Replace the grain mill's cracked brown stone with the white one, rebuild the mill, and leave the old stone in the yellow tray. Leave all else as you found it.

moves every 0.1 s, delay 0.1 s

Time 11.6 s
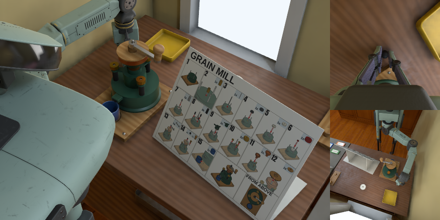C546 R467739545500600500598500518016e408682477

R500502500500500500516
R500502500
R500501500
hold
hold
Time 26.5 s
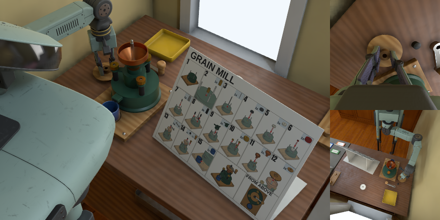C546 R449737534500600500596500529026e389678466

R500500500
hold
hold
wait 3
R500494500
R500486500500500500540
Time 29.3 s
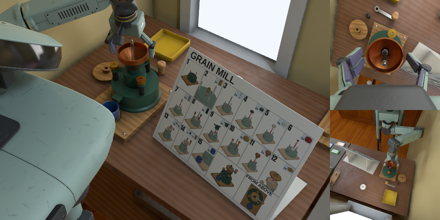C546 R476695503506598520595500470105e390658461

hold
hold
hold
hold
R500500500500500500493
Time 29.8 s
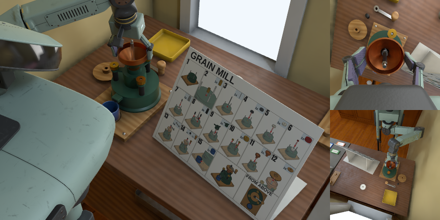C546 R476696503507598520595500470091e389658461

R500500500500500500504
hold
hold
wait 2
R500494500
R500485500
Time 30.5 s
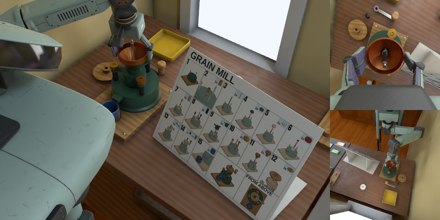C546 R476696503507598520595500470091e389658461

R500473500
R500463500
R500454500
R500449500
R500449500
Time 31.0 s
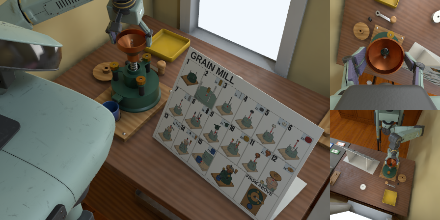C546 R476682503507598520595500470091e392652460

R501454498
R504466492500501500500
R508483483
R513504472500502501500
R518518463500504500500
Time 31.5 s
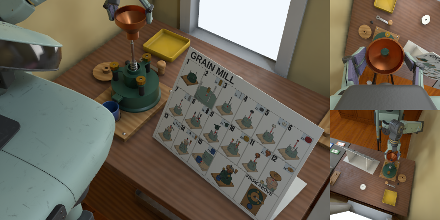C546 R477662500507598520595500469091e398643459

R521526456500505500500e497502499
R521527454499504500500e499501500
R521527453499504500500e503500502
R522528453499505499500e509509512
R522528453499505499500e514514518
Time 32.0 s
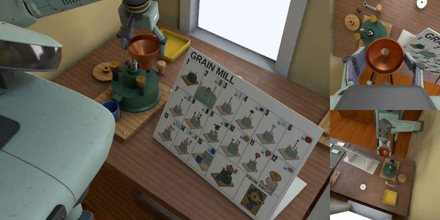C546 R487674479507598520593501462091e397643458

R522528453499505500500e518509516
R522528453499504500500e522502513
R522528452499504500500e529507518
R522527454499505499500e533507518
R522528453499505500500e540509520
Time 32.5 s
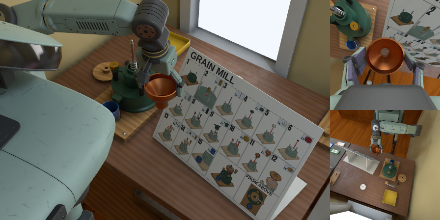C546 R498688455509598519590500456091e407646466

R522527453499505500500e546507518
R522527454500505500500e552511518
R522527454500504499500e556510514
R522527454499504499500e562513510
R522527453499505500500e564512506
